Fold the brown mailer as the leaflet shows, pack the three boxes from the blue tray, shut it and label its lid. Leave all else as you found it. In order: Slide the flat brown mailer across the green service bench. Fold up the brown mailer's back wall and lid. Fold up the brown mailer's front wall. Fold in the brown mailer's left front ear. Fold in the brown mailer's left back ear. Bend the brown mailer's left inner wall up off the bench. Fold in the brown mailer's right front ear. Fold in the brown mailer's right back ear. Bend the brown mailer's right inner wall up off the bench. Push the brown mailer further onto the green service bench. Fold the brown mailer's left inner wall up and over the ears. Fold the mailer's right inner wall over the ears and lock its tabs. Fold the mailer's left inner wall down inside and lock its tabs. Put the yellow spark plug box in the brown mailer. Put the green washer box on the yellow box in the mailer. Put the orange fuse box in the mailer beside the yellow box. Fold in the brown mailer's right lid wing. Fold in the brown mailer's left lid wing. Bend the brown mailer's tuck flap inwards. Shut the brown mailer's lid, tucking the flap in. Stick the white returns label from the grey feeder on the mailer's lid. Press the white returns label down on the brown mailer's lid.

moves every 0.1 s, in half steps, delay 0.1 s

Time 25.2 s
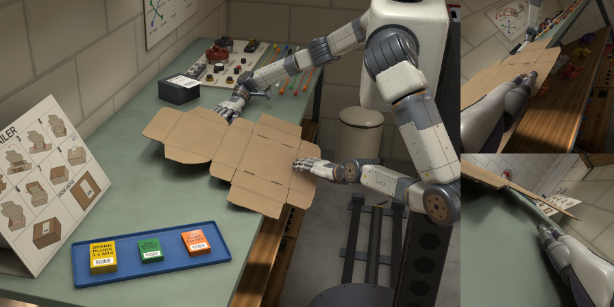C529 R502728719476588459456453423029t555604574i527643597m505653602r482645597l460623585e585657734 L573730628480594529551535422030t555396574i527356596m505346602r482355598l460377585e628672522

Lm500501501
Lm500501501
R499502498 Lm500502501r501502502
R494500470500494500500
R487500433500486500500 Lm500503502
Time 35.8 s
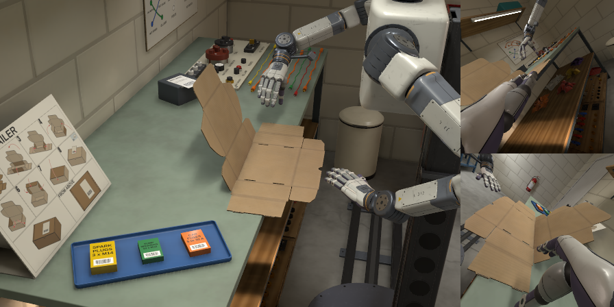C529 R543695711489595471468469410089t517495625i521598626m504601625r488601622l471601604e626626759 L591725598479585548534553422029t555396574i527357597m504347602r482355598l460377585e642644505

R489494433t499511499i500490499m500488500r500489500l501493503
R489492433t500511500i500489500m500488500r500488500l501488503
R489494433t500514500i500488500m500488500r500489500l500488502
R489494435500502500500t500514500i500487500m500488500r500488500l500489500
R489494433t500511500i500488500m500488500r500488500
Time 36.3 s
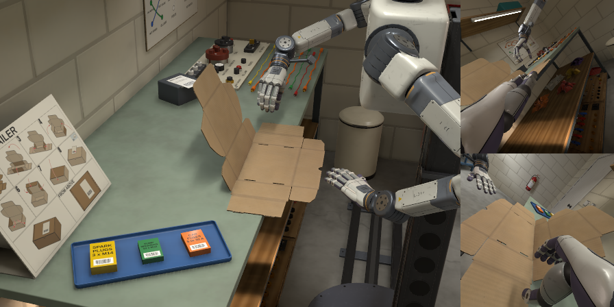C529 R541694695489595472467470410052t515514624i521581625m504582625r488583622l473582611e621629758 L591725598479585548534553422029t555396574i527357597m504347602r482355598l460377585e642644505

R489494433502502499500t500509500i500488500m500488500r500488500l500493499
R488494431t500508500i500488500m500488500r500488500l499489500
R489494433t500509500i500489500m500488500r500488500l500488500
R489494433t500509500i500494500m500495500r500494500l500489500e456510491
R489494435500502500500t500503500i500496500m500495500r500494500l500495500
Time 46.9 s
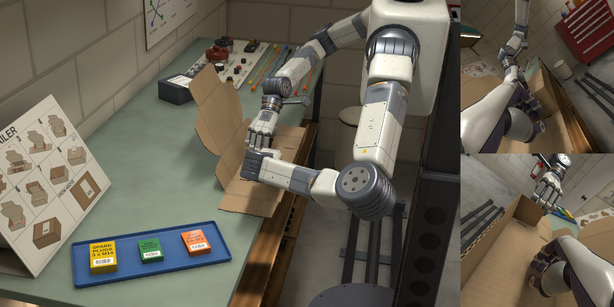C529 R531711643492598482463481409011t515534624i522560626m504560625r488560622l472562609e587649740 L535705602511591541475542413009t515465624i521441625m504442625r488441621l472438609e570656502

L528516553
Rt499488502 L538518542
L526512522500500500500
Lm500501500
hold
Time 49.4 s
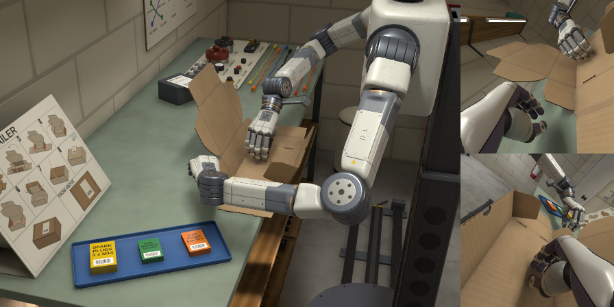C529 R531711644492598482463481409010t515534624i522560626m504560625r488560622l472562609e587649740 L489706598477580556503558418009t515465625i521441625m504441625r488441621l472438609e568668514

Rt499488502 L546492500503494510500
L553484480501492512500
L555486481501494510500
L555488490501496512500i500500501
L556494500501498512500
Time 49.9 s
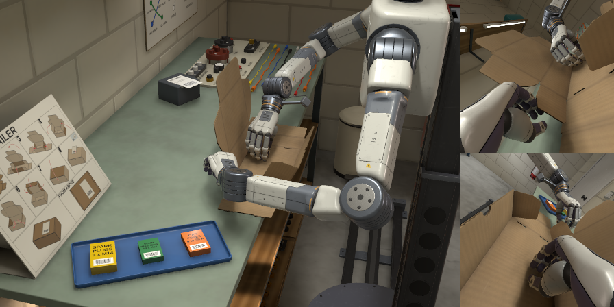C529 R531711643492598482463481409011t515534624i522560626m504560625r488560622l472562609e587649740 L501704597468578555502558419009t515465625i521441625m504441625r488441621l472438609e581666507

L556496510498502509500
L551494520495508505500
L540492533491518498500
L530494544485526491500e445482494
L522496552479532483500e417482505
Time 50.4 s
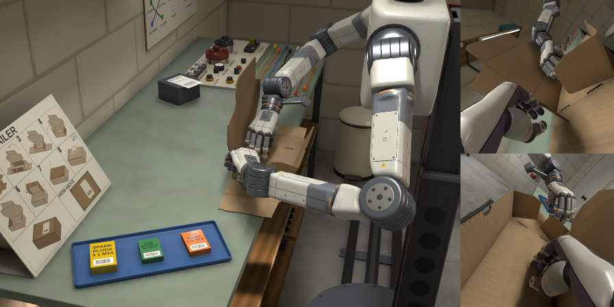C529 R532711643492598482463481409011t515534624i522560626m504560625r488560622l472562609e587649740 L513702602469578554494555417009t515465625i521442626m504441625r488441621l472438609e581662503

L518502553475532477500i500499500
L519508549479524475500
L523516548482516472500m500498501
L523520548489510472500
L518522551493506475500
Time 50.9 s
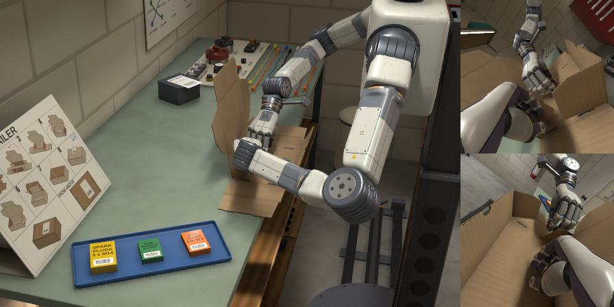C529 R531711644492598482463481409011t515534624i522560626m504560625r488560622l472562609e587649740 L521704614496590543486542411009t515465625i521441626m504441625r488441621l473438609e565662510

L504526548498500484500
L493528545500496492500
Rt500488503 L491520527
L495510512500496500500
hold
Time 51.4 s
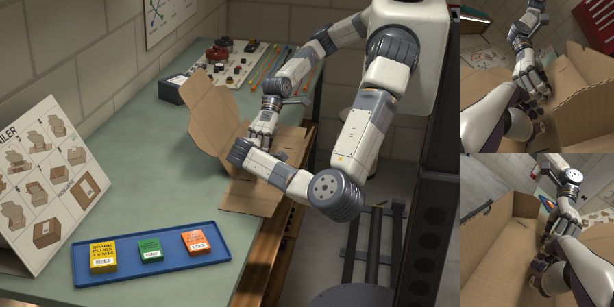C529 R531711644492598482463481409010t515535624i522560626m504560625r488560622l472562609e587649740 L522709623505591542490542410009t515465625i521441626m504441626r487441621l473439609e562667517

L498502501500500500500
hold
Ll499499500
hold
Rt499488502
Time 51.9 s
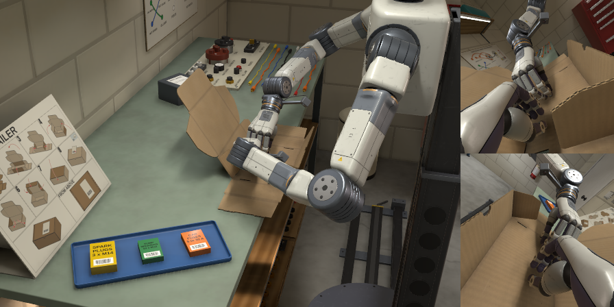C529 R531711644492598482463481409010t515535625i522560626m504560625r488560622l472562609e587649740 L522709623504591542490542410009t515465625i521441626m504441626r487441621l473439609e562667517

L496502499
L494504500
hold
hold
hold
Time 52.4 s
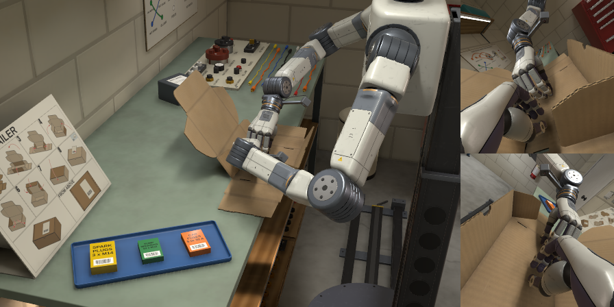C529 R531711644492598482463481409010t515535624i522560626m504560625r488560622l472562609e587649740 L521709623504591542490542410009t515465625i521441626m504441626r487441621l472438609e562668517

L510468485t500506500i500494500m500494500r500493500l499495500
Rt499487502 L522434472t500518500i500484500m500484500r500484500l500482500
L522410467t500528500i500477500m500478500r500477501l501470499
L518410464502498499500i500478500l500479500
L517438440512484499500i500486499m500486499r500487500l501492499
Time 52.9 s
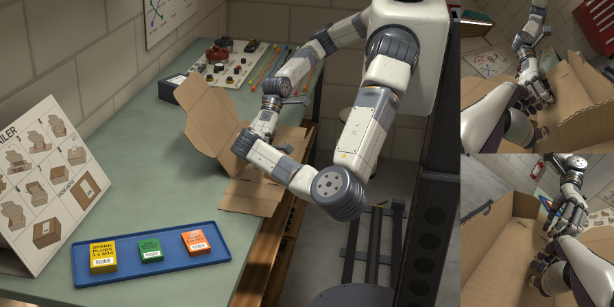C529 R531711643492598482463481409011t515534624i522560626m504560625r488560622l472562609e587649740 L525696618504591542490542410048t515486625i521422626m504423626r487422622l472414610e562658507

L524474409521472501500r500493499l500499500e575400400
L523496407521470501500m500495500r500495499e576396410
L517502421517472502500i500499500e562412438
L511502439515476502500e560442461
L510504444513478501500e565460471
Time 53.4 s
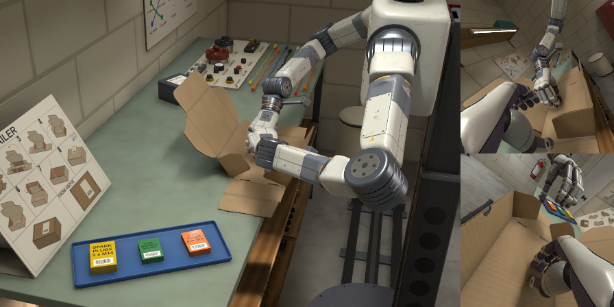C529 R532711643492598482463481409011t515534624i522560626m504560625r488560622l472562609e587649740 L531690600493583555508555417067t515494625i521412625m504412625r487411622l472409609e579638489

L514504443513478501500e577476480
Rt499488502 L517504440515478502500e594494490
L517506440515476502500e612508500
L517510440513474503500e623522513
L531530444511462503500e657538537
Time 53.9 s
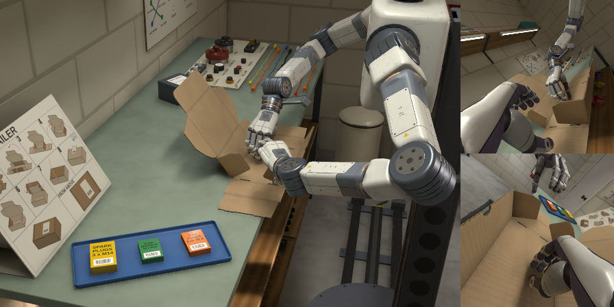C529 R531711643492598482463481409011t515534624i522560626m504560625r488560622l472562609e587649740 L534690585480576562522565428067t515494625i521412625m504412625r487411621l472409609e603637488

L547554450512446505500e688548569
L559570456510434508500e696548602
Rt499489503 L562576459510430508500e684540627
L560578461508430508500e667538655
Rt500489503 L557576464508432508500
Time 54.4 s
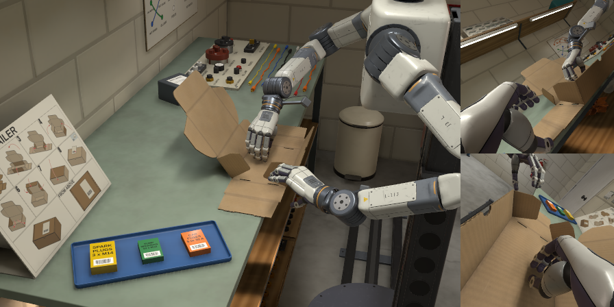C529 R532711643492598482463481409011t515534624i522560626m504560625r488560622l472562609e587649740 L546703573447568551549574453067t515494625i521412625m504412625r487411621l472409609e648647514

L541584477505452505500
L522596490502476501500
L496594499
L478584504
Rt500487502 L461556510
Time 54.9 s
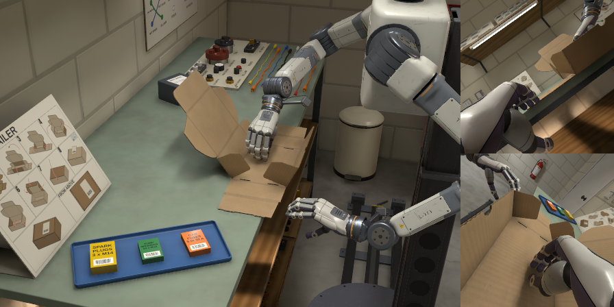C529 R532711644492598482463481409010t515535624i522560626m504560625r488560622l472562609e587649740 L552725568432564536557577470067t515494625i521412625m504412625r487411621l472409609e655660534

L450528515
L442508515
L442500515
L456484512
L475462507
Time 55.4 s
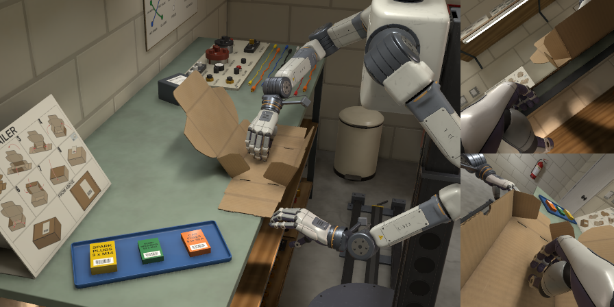C529 R531711644492598482463481409010t515534624i522560626m504560625r488560622l472562609e587649740 L540730572432564536557577470067t515494625i521412625m504412626r487411621l472409609e647667534

L488448503e516482492
L492442502500502500500e518478489
L492436502500514500500
L490428503500528500500m500498499
Rt501487503 L490424503500538500500
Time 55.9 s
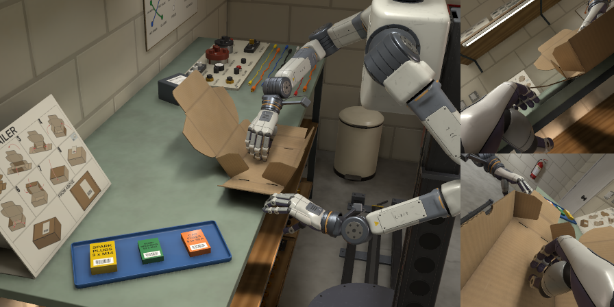C529 R531711644492598482463480409010t514535623i522560626m504560625r488560622l472562609e587649740 L538716572434564539555577467067t515494625i521412625m504413626r487411621l472409609e647661525

L489422505499544498500
L490428515499552498500
Rt502487503 L487436528500560500500
L483446538502564499500m500500501
L480454542502566499500m500501501
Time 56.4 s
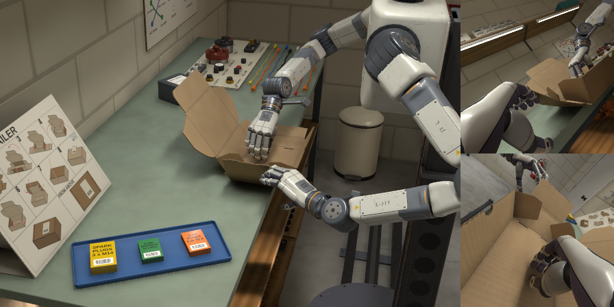C529 R531711644492598482463481409010t515535624i522560626m504560625r488560622l472562609e587649740 L537698577457564563536577446067t515494625i521413625m504411625r487411621l472409609e622647496

L477462545504566501500
L471468549504562501500e353498483
L468476552504558501500i501498500e377530512
L467480554502556499500e396558536
L470484551500552500500e416568549
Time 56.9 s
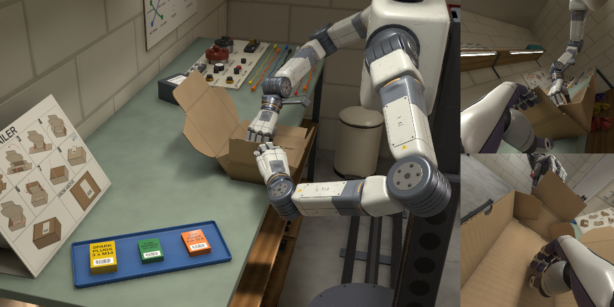C529 R531711644492598482463481409010t515535624i522560626m504560625r488560622l472562609e587649740 L532690589495562579503579438067t515494625i521413625m504412626r487411621l472409609e588649493

Rt502487503 L478490535500532500500e446546537
Li500498500e477518516
L497500503i499498500
L498500501500500500500
hold
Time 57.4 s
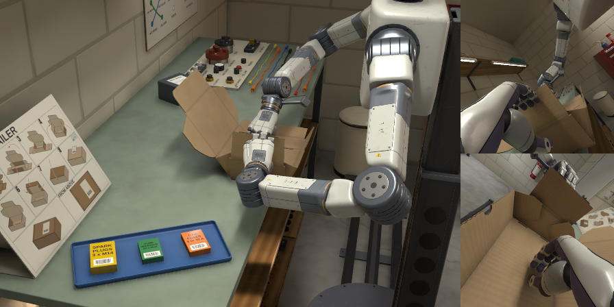C529 R531711644492598482463481409010t515535624i522560626m504560625r488560622l472562609e587649740 L530688595511562578491579439067t515494625i521412625m504412626r487411621l472409609e581655498

Rt501489503i499499500m500499500r500499500 L496500501i500499500m500501500r500501500l500501500
Rt501495502 L488500478498502501500t500489500i500511500m500512500r500512500l500512500
L472500441494504500500
L458492418488506501500t500489500i500511500m500512500r500512500l500511500
Rt501492501 L452480420482506503500t500490500i500512500m500513500r500512500l500512500
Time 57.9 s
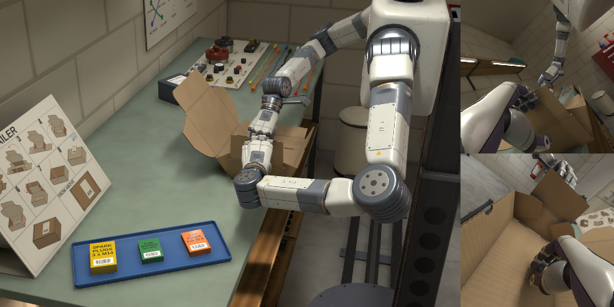C529 R531711644492598482463481409007t515537624i521559626m504559625r488559622l472562609e587649740 L527687588512564576490577437048t515485625i521421625m504423626r487422622l473421609e579650495

L452454451476506504500t500491500i500512500m500513500r500512500l500513500
Rt501491501 L454428489468502504500t500490500i500513500m500513500r500512500l500512500e461434479
L470436537466500505500t500489500i500506500m500506500r500505500l500505500
L496476578470496506500t500493500i500506500m500504500r500505500l500504500
R505508505t501491503 L512510602476494504500t500495500l500502500
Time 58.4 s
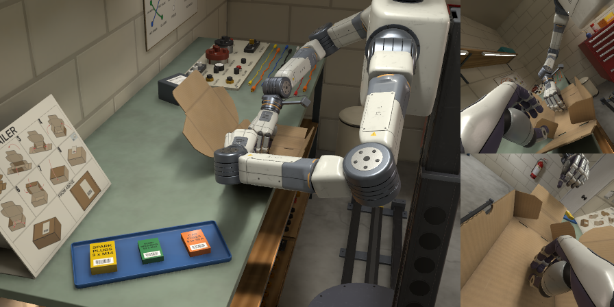C529 R531711644492598482463481409008t515536623i521559626m504559625r488559622l472562609e587649740 L518676583511580559486560421018t515471625i521437626m504439626r487437622l473436609e570638492

R508488514t501490503e510484516 L517524611478492504500t500498499m500502499
R518476545496502501500e534468536 L519524611478492504500t500493498i500504499m500502499
R531474585491504504500t500494501e571452558 L521522612478492504500t500498500i500501500m500500499
R541478611489506505500t499504499 L527524617479494506500m500499500
R545482623489506505500t499507499 L530532622479498506500e438562580
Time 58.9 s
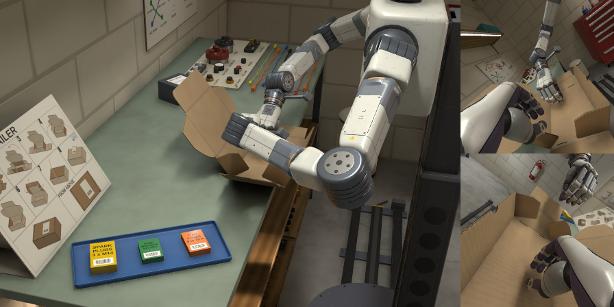C529 R536708655491597480462478410017t516527626i521559626m504559625r488559622l472562609e599641750 L522682609506591542489542410009t515465624i521441625m504441625r487439622l473438609e558648502

R542484621488504503500 L530540620478500504500i500499500
R542486619488504503500t500504499 L528548615478500502500
R541486617489504505500 L521568588480498503500
R544486619489504505500 L513596550483498505500
R555490599489504505500 L507604519486500504500
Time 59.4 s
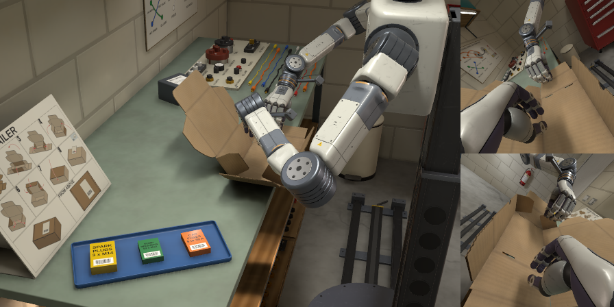C529 R546703685486595471459468415009t515535624i521559626m504559625r488559622l472562609e626630758 L528695635503597525489525404011t515466625i521440626m504440625r487439622l473438609e547663524

R571496564491506504500 L503590505490500503500
R589508518493506504500 L500564500
R602518477495506503500 L499542498
R609526451496506501500 L500526500500500500500
R611528442496506501500 L502522499
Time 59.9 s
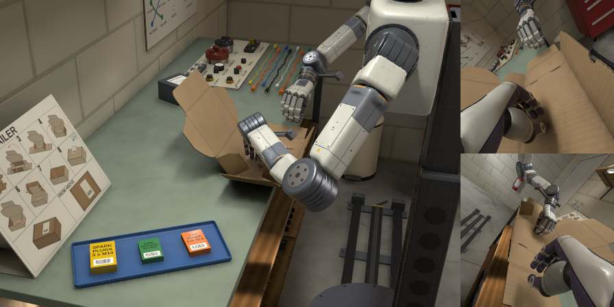C529 R566704692481592465456460419009t515535624i521559626m504559625r488559622l472562609e640618759 L528711636502598519489519403010t516466624i521440626m504440625r487439622l473438609e550667527

R609526444496506501500 L502524499
R608526447496506501500
R581520462498506501500 Lt499503501
R541512481 Lt499504501
hold
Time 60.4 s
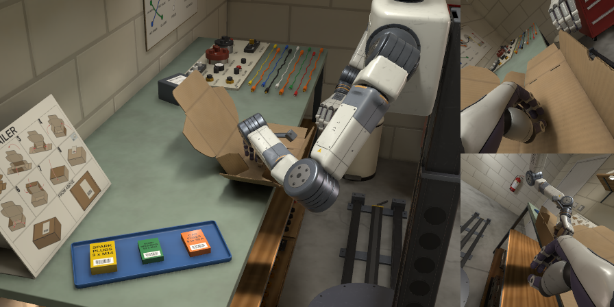C529 R591710680478591465452458423009t515535624i521559626m504559625r488559622l472562609e644615758 L528711635501598519489519402008t515464624i521440626m504440625r487439622l473438609e550667527

L501522504t499505501
hold
Lt499506502
hold
R495500503
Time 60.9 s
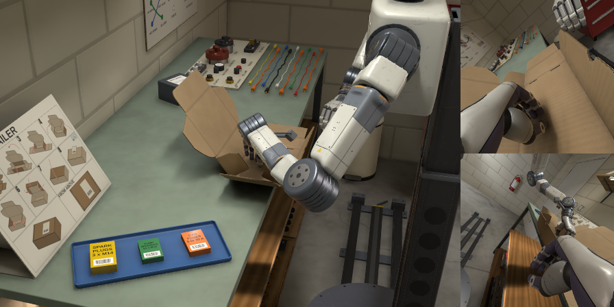C529 R592710679478591465452458423009t515535624i521559626m504559625r488559622l472562609e644616758 L528711635502598519489519402009t515465623i521440626m504440625r487439622l473438609e550667527

Lt499506502
R495500505
Lt499507502
hold
Lt498507503
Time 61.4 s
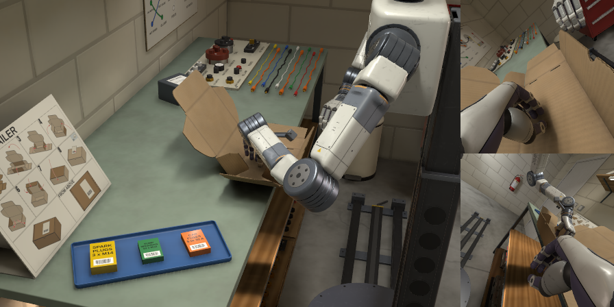C529 R591710680478591465452458423009t515535624i521559626m504559625r488559622l472562609e644615759 L528711636502598519489519402010t515465624i521440626m504440625r487439622l473438609e550667527

R495502495
R484506471 Lt498508502
R473510445
R468512432498498501500
R465510439
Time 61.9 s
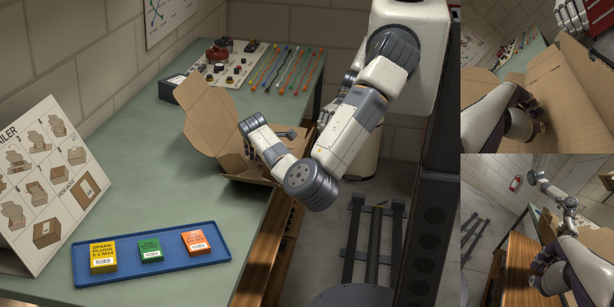C529 R588712671478591464452458423009t515535624i521559626m504559625r488559622l472562609e643624757 L528711636502598519489519402010t515466624i521440626m504440625r487439622l473438609e550667527

R459496471500500500500
R452482506 Lt498508502
R447476526
R443476525500498500500l500499500
R439482518500494500500
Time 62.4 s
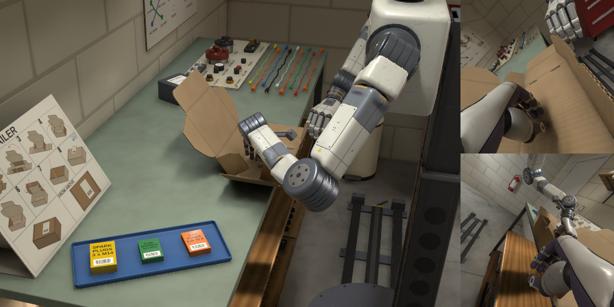C529 R577708670478591464453458422009t515535624i521559626m504559625r488559622l473562609e636626758 L528711636501598519489519402010t515466624i521440626m504440625r487439622l473438609e550667527

R434486509498490501500 Lt498509502
R433488503498486501500l499501500
R434488499499482498500l498501500
R434484493501478498500l499501500
R438482485502476499500r500501500e408484495
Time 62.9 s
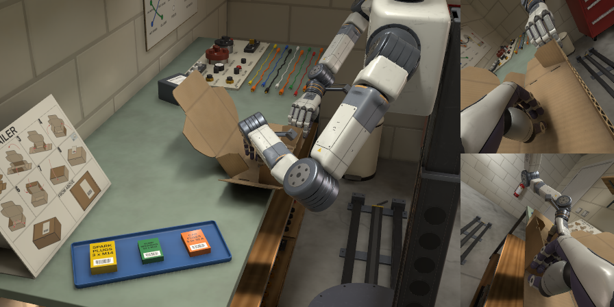C529 R562704670483591461463457417008t515535624i521559626m504557625r488559622l472562609e620624760 L528711636501598519489519402011t515466625i521440626m504440625r487439622l473438609e550667527

R443484473500478500500
R453488463500482500500m500503501 Lt499508501
R466500451499486498500
R479512445500490500500 Lt498509501
R496522445500494500500m500499500
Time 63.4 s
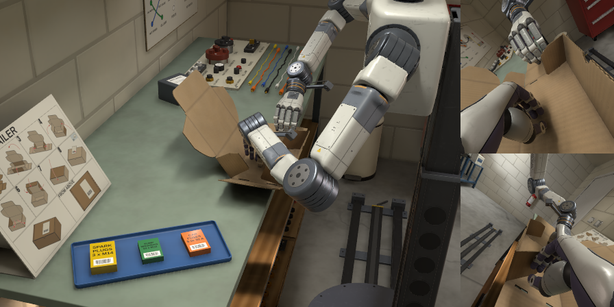C529 R553703661489591459476458413009t515535624i520558625m504560626r488560622l472562609e600624756 L528711636502598519489519402011t515466624i521440626m504440625r487439622l473438609e550667527

R508524452i501502500
R511516470
R503506489
hold
R493494506i500502501
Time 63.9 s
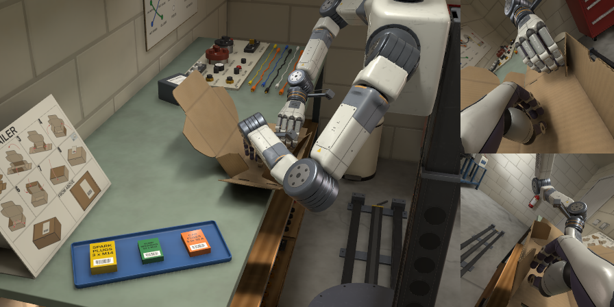C529 R554706654489591459477458412009t515535624i521559625m504559626r488560622l472562609e596628754 L528711636502598519489519402011t515466624i521440626m504440625r487439622l473438609e550667527

R481464522
R467430540 Lt498509503
R464412553
R469420562498504499500i500499500
R469452580496510501500
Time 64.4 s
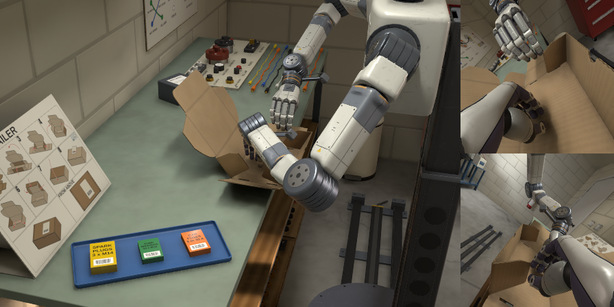C529 R548690663488590459476457413010t515535624i521560626m504559626r488560622l472562609e601614758 L528711636502598519489519402010t515466625i521440626m504440625r487439622l473438609e550667527

R466484598492516502500
R464500609492518502500
R461506612492520502500
R458510606493522504500 Lt498510501
R453522597493522506500
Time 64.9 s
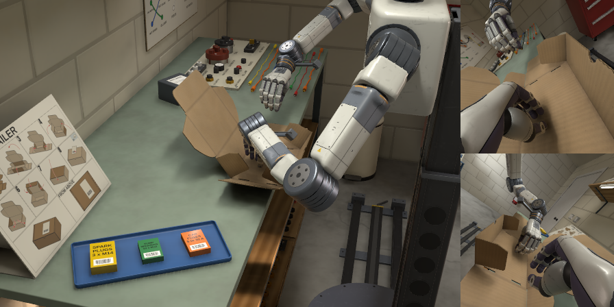C529 R540688688479587456464451420009t515535624i521559626m504559626r488560622l472562609e616615761 L528711636501598519489519402011t515466625i521440626m504440625r487439622l473438609e550667527

R441542575497524513500
R430564558501526518500
R427574544501528520500
R427574536501528520500
R437566506502522516500
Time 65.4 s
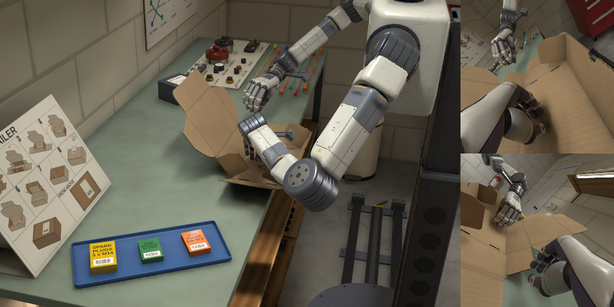C529 R523701703458582461455444430009t515535624i521559626m504559626r488560622l472562609e613626758 L528711636502598519489519402011t515466624i521440626m504440625r487439622l473438609e550667527

R450554474503516512500
R464540443 Lt498509502
R481526435501504504500
R508502452502504506500
R536482478504506507500e546498509 Lt498509502
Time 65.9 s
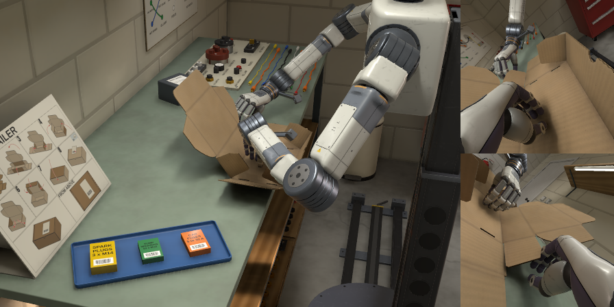C529 R516709693450580466454442433009t515535624i521558626m504559626r488560622l472562609e609637755 L528711636502598519489519402011t515466624i521440626m504440625r487439622l473438609e550667527

R553474488504506509500e561490513
R553474488505506511500 Lt498508502
R549482481505504511500 Lt498508502
R547488473506502509500i500500499
R542490464506500507500
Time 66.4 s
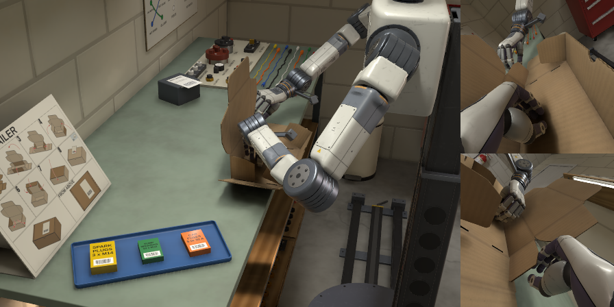C529 R529703689442576472455441432009t515535624i521558625m504559626r488560622l472562609e624637756 L528711636502598519489519402010t515466624i521440626m504440625r487439622l473438609e549667527

R534490458507494504500
R520490451508486498500
R503492450508478490500i500501501
R490494455508476481500i500502501
R485498465507476478500
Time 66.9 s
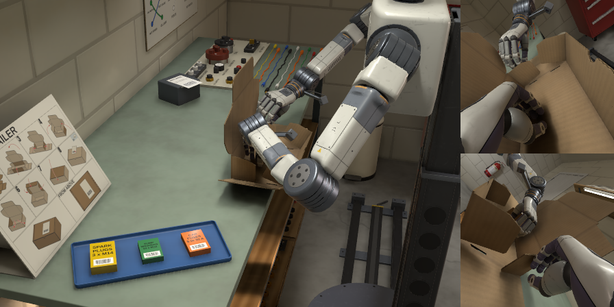C529 R534701678448580470462448424009t515535624i521558625m504559626r488560622l472562609e619634757 L528711636501598519489519402011t515466624i521440626m504440625r487439622l473438609e549667527

R484500469507478478500 Lt498508502
R485506465504480474500m500502500e403452492
R486510456500482469500i500499500e400460483
R489518449496486468500e400470474
R489522449492492471500e414486471
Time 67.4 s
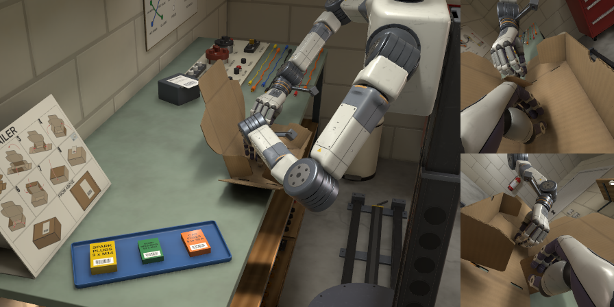C529 R532703667473590465465457417009t515535624i521559625m504559625r488559622l472562609e596623755 L528711636501598519489519402011t515466624i521440626m504440625r487439622l473438609e550667527

R482528453492498479500e437510471
R473532461495504489500e460534473 Lt498508502
R474528474
R486516487499504498500
hold
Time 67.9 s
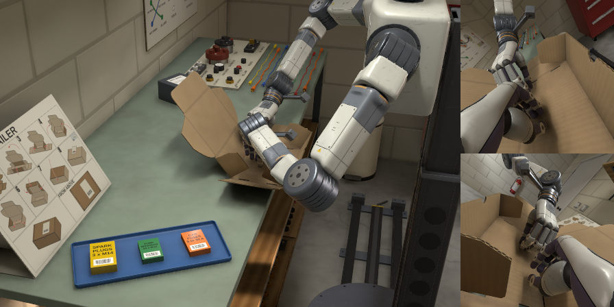C529 R529708659481591462460458419009t515535624i521559625m504559625r488559622l472561609e586628749 L528711636502598519489519402010t515466624i521440626m504440625r487439622l473438609e550667527

hold
R501496504t500498500i500502500m500501500r500502500l500502500
R517470508t500487500i500513500m500513500r500509500l500514500
R532438512t500475500i500522500m500520500r500523500l500526500
R535414516t500474500i500522500m500524500l500532497 Lt498508502
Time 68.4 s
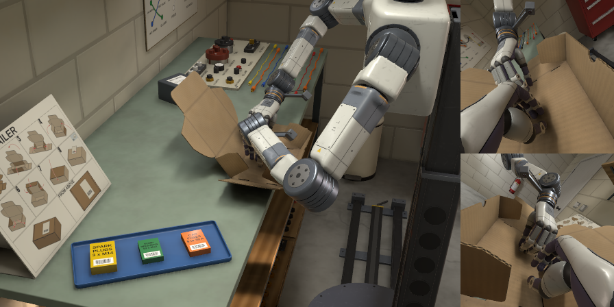C529 R532702660481591462459458419032t515523625i521570626m504570625r488569622l472575610e589623752 L528711636502598519489519402010t515466624i521440626m504440625r487439622l473438609e550667527

R530412519500502500500i500518500m500518500r500514500l502519498
R537438532493510504500m500510500r500510500l501502500
R553474546487520507500l500497501
R559498553486524510500i500501500l499497501
R552502548488522509500
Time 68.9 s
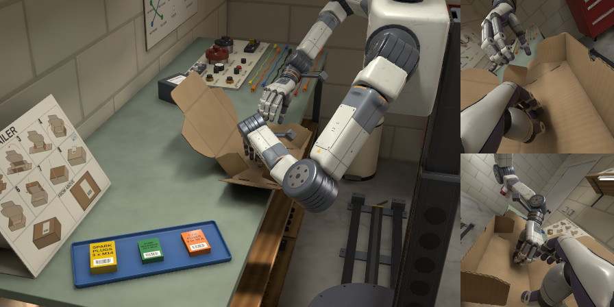C529 R543689668472587459453451427067t515505624i521588626m504588625r488588622l473589609e612619760 L528711636502598519489519402010t515465624i521440626m504440625r487439622l473438609e550667527

R544504540489520507500 Lt498509502
R538504534491518506500 L499524498
R538502535489518507500 Lt499508502
R546502540488520509500
R549502545488522509500
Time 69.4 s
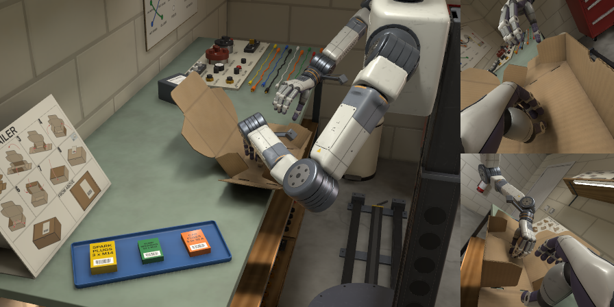C529 R554689677459581457446441440068t515505624i521588626m504588625r488588622l473587610e636621759 L528711636502598519489519402010t515465624i521440626m504440625r487439622l473438609e550667527

R555508544488526509500
R562518540488536511500
R568536532489548513500 Lt499509502
R568552522493556514500
R565566510497560511500
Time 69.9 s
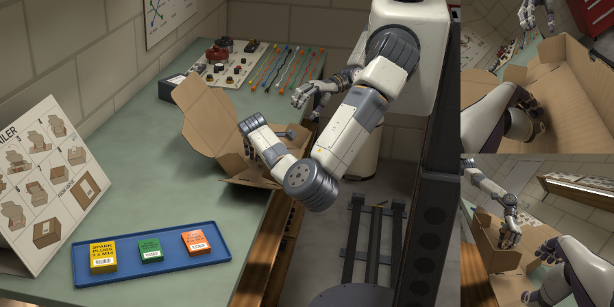C529 R570694686438571468437430467068t515505624i521588626m504588625r488588622l473587610e644618758 L528711636502598519489519402010t515465625i521440626m504440625r487439622l473438609e550667527

R563570502498560509500e499602480
R562570498498562509500
R559570497497562511500
R555576496498554509500 Lt498510501
R536590495500532506500
